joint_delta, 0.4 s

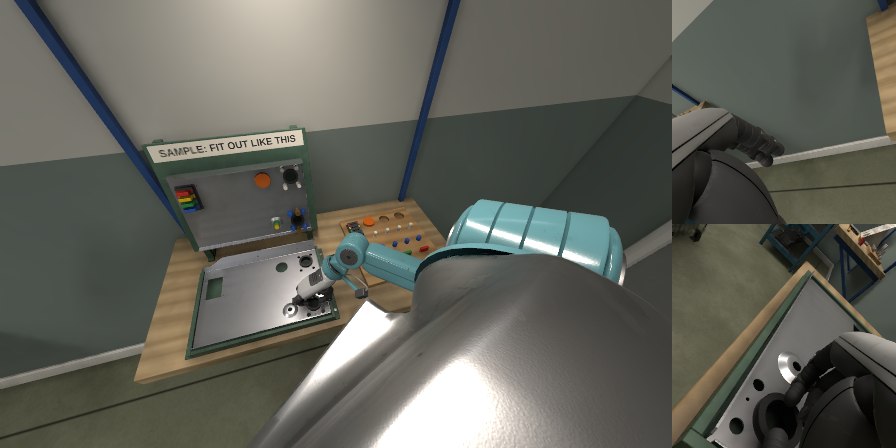R joints -15 31 -4 118 51 -65 -40, 310 -235 24, 0 0 -100, 61 79 1, 13, tips 17 27 106, 17 66 106, 6 43 74. L joints 11 65 -5 144 49 -88 49, 362 302 255, 0 0 -100, -100 0 0, 96, tips 15 12 123, 21 -106 124, 4 -106 125. Torso joints 435. Base. Head -50 46. Camera 84 -61 633, 45 -53 -72, -76 -65 0

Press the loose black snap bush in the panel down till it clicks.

R501494489466498522478499t500502499i500499500m500500499 L512496491496500495499500 B500500500
